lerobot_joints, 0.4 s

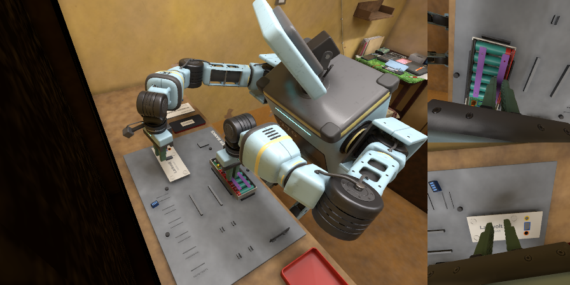R joints 131 24 -86 73 93 -99 40, 614 -150 902, 0 -2 -100, 17 -99 1, 21. L joints 139 19 -95 109 -78 85 0, 432 23 877, 0 -1 -100, 100 2 0, 10. Torso joints 291. Base. Camera 754 408 1483, -39 -62 -68, -87 49 5
{"right_j1.pos": 130.7, "right_j2.pos": 23.9, "right_j3.pos": -85.6, "right_j4.pos": 73.4, "right_j5.pos": 93.3, "right_j6.pos": -99.2, "right_j7.pos": 40.1, "right_grip.pos": 19, "left_j1.pos": 138.5, "left_j2.pos": 18.9, "left_j3.pos": -94.9, "left_j4.pos": 109.3, "left_j5.pos": -77.7, "left_j6.pos": 84.9, "left_j7.pos": 0.4, "left_grip.pos": 9, "t1.pos": 291.0, "forward.pos": 0.0, "left.pos": 0.0, "turn_left.pos": 0.0}

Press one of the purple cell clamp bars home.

{"right_j1.pos": 130.7, "right_j2.pos": 23.9, "right_j3.pos": -85.6, "right_j4.pos": 73.6, "right_j5.pos": 93.2, "right_j6.pos": -99.1, "right_j7.pos": 40.2, "right_grip.pos": 19, "left_j1.pos": 138.2, "left_j2.pos": 18.7, "left_j3.pos": -95.0, "left_j4.pos": 109.9, "left_j5.pos": -77.9, "left_j6.pos": 84.6, "left_j7.pos": 1.0, "left_grip.pos": 0, "t1.pos": 291.0, "forward.pos": 0.0, "left.pos": 0.1, "turn_left.pos": 0.0}
